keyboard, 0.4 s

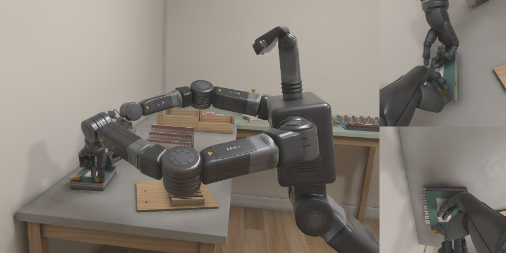R -323 409 1138, -66 32 -68, 23 95 23, 13, tips 15 33 124, 23 61 125, 6 61 125, -10 40 66, -21 39 60. L -285 433 1048, -1 100 0, 42 0 -91, 7, tips 27 -38 123, 25 -60 124, 5 -59 124, -10 -40 61, -21 -40 55. Base. Camera 477, 1 23 97, 100 -4 0

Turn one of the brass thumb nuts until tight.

R> z8 L> w1 e20 x7 thumb 1 8 8 index 1 -5 3 middle 1 -5 4 ring 0 -1 -2 little -1 0 -2
